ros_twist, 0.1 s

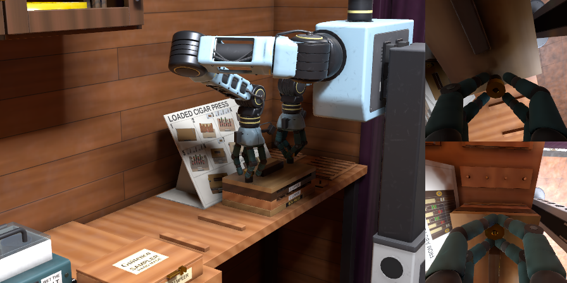R 331 -169 111, 0 -1 -100, -100 -4 0, 0, tips 21 -4 127, 19 6 130, -19 1 127, -19 -4 129. L 334 67 112, 0 0 -100, -94 35 0, 19, tips 19 18 131, 19 -18 131, -19 -18 131, -19 18 131. Base. Camera -542 1418 617, 58 -78 -25, -80 -60 -1

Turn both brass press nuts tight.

right_twist: {linear: {x: 0.008, y: -0.004, z: 0.000}, angular: {x: -0.02, y: 0.00, z: -2.04}}
right_gripper: {position: 0.000}
right_thumb: {thumb_x: 0.000, thumb_y: 0.000, thumb_z: 0.000}
right_index: {index_x: 0.000, index_y: 0.000, index_z: 0.000}
right_middle: {middle_x: 0.000, middle_y: 0.000, middle_z: 0.000}
right_ring: {ring_x: 0.000, ring_y: 0.000, ring_z: 0.000}
left_twist: {linear: {x: -0.006, y: 0.001, z: 0.003}, angular: {x: 0.00, y: -0.02, z: 2.07}}
left_gripper: {position: 0.019}
left_thumb: {thumb_x: 0.000, thumb_y: 0.000, thumb_z: 0.000}
left_index: {index_x: 0.000, index_y: 0.000, index_z: 0.000}
left_middle: {middle_x: 0.000, middle_y: 0.000, middle_z: 0.000}
left_ring: {ring_x: 0.000, ring_y: 0.000, ring_z: 0.000}
cmd_vel: {linear: {x: 0.000, y: 0.000}, angular: {z: 0.00}}
